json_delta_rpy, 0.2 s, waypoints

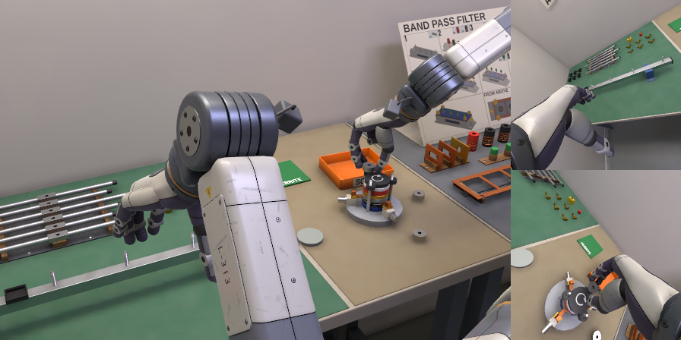R 534 -100 96, -1 0 -100, 100 0 -1, 24, tips 15 26 124, 24 65 126, 6 66 125, -10 43 56, -22 42 51. L 438 445 242, 0 0 -100, -100 0 0, 96, tips 15 12 123, 21 -106 124, 4 -106 125, -13 -107 122, -28 -104 102. Base. Camera -8 771 665, 61 -62 -50, -72 -70 -1

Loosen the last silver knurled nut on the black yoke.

{"right": {"position": {"x": -0.4, "y": 0.9, "z": 0.7}, "rotation": {"roll": -0.2, "pitch": -0.5, "yaw": -28.3}, "grip": 0.27, "thumb": {"thumb_x": 0.0, "thumb_y": -0.1, "thumb_z": 0.0}, "index": {"index_x": 0.0, "index_y": 2.7, "index_z": 0.0}, "middle": {"middle_x": 0.0, "middle_y": 1.5, "middle_z": 0.0}, "ring": {"ring_x": -0.1, "ring_y": -0.4, "ring_z": 2.0}, "little": {"little_x": 0.7, "little_y": -1.0, "little_z": 1.0}}, "left": {"position": {"x": 0.2, "y": 0.4, "z": -0.4}, "rotation": {"roll": -0.1, "pitch": 0.0, "yaw": 0.0}}, "base": {"forward": -0.1, "left": -0.1, "turn_left": 0.0}}
